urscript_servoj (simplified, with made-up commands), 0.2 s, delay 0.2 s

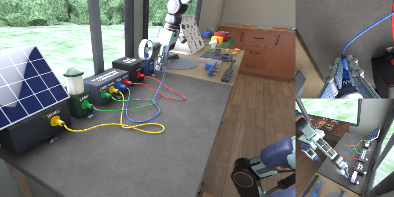R joints 34 53 20 81 -18 36 -11, 639 -217 61, 23 0 -97, -1 100 0, 12. Torso joints 332. Base. Camera 261 608 338, 42 -79 -46, -87 -48 3
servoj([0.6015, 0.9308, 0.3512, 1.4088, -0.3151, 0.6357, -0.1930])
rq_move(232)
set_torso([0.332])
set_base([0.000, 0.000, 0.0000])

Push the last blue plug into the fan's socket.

servoj([0.5853, 0.9683, 0.3512, 1.3305, -0.3131, 0.6655, -0.1995])
rq_move(244)
set_base([0.000, 0.000, 0.0001])
